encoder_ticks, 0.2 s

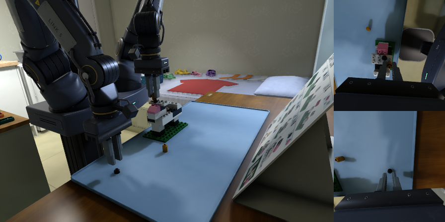R joints 4 33 -8 115 -29 32 14, 407 -270 50, 0 0 -100, 1 -100 0, 14. L joints -25 39 19 107 -33 55 -25, 362 -25 151, 0 0 -100, -100 0 0, 14. Torso joints 472. Base. Camera 801 -587 346, -53 77 -34, 83 55 -7
2094,2418,1957,3352,1715,2418,2204,14,1765,2488,2265,3261,1670,2679,1768,14,472,0,0,2048

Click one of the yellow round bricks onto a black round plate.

2098,2442,1950,3349,1709,2395,2208,14,1768,2486,2265,3265,1669,2677,1766,1,472,0,0,2048
